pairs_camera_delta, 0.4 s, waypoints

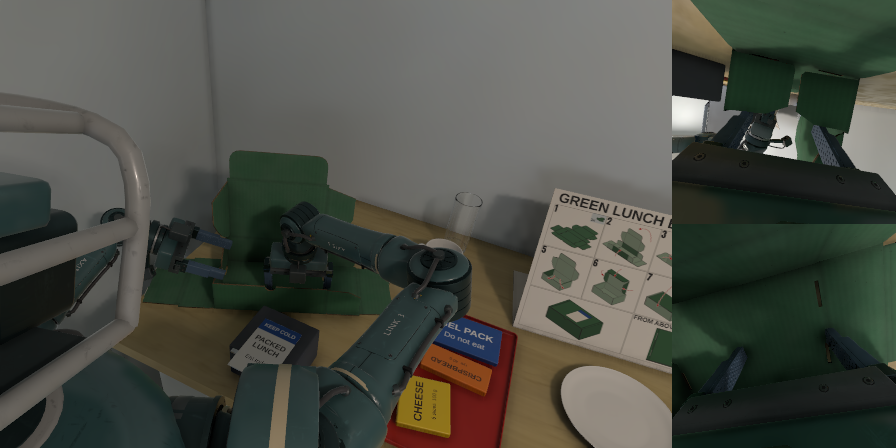R -83 136 989, -9 67 74, 100 7 6, 110. L -236 71 952, 91 31 27, -3 -61 79, 82. Base. Camera 719, 9 -80 -59

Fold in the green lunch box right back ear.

R: position x=+29 y=-11 z=-9 rotation rx=-2.3 ry=+0.5 rz=+1.8 grip=-20 | L: position x=+0 y=+18 z=+13 rotation rx=-0.1 ry=-0.7 rz=+1.7 grip=+9 | base forward=+0 left=+0 turn_left=+0.0
